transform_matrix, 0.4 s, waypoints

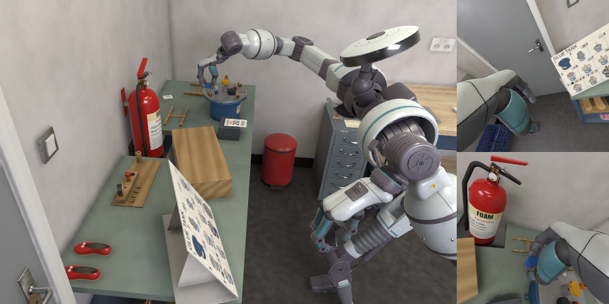R 679 -526 279, 0 0 -100, 80 -60 0, 22, tips 21 35 153, 33 78 155, 9 78 154. L 417 593 383, 0 0 -100, -97 -26 0, 40, tips 21 -27 153, 30 -88 155, 6 -88 154. Base. Camera 721 1152 1006, -8 -83 -56, -100 7 3
right matrix: 0.601 0.799 0.000 0.679 0.799 -0.601 0.003 -0.526 0.002 -0.002 -1.000 0.279; gripper: 0.022; thumb: 0.021 0.035 0.153; index: 0.033 0.078 0.155; middle: 0.009 0.078 0.154
left matrix: 0.256 -0.967 0.003 0.417 -0.967 -0.256 0.000 0.593 0.000 -0.003 -1.000 0.383; gripper: 0.040; thumb: 0.021 -0.027 0.153; index: 0.030 -0.088 0.155; middle: 0.006 -0.088 0.154
base: 0.000 0.000 0.000

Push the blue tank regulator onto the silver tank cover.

right matrix: 0.652 0.759 0.000 0.632 0.759 -0.652 -0.003 -0.669 -0.003 0.002 -1.000 0.267; gripper: 0.007; thumb: 0.023 0.048 0.150; index: 0.032 0.069 0.152; middle: 0.009 0.073 0.152
left matrix: 0.256 -0.967 0.001 0.417 -0.967 -0.256 0.002 0.593 -0.001 -0.002 -1.000 0.383; gripper: 0.041
